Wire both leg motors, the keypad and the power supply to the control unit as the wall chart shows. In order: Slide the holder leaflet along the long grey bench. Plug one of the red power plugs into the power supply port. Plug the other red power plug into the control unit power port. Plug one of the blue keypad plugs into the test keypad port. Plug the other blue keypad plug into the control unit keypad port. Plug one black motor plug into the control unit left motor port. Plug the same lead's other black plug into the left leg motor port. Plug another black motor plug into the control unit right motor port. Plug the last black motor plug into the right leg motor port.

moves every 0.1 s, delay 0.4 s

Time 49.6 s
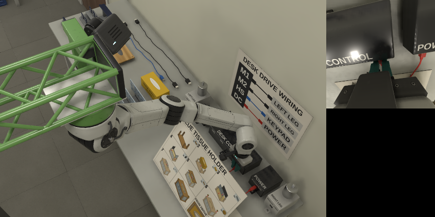C552 R587835427500600500550500413012e511744439

hold
R500500499500500498500
R499500499
hold
hold
R499500499500500500512
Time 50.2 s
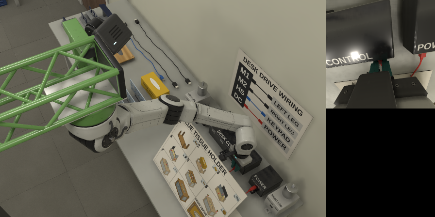C552 R587835427501600501550500413012e510745439

hold
hold
hold
hold
hold
R499499499
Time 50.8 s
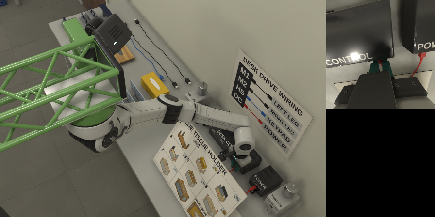C552 R586835427502600501550500413022e510745440

R499496499
R498492500
R496486502500501500500
R493481504500502501507
R487480511500505501500
R479482519500509500500
